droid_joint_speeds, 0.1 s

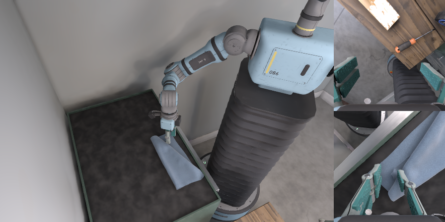R joints 5 48 112 55 -108 -77, 311 -373 38, 0 5 -100, 100 9 0, 34. L joints 68 0 46 0 -114 0, 552 212 158, 0 0 -100, 0 -100 0, 120. Torso joints 492. Camera 865 -209 833, -64 -21 -74, -34 94 3

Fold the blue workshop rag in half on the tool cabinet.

[0.26, -0.19, -0.16, 0.09, -0.33, 0.12, 0.77, 0.01, 0.01, -0.03, 0.01, 0.02, 0.00, 0.00, 0.000]
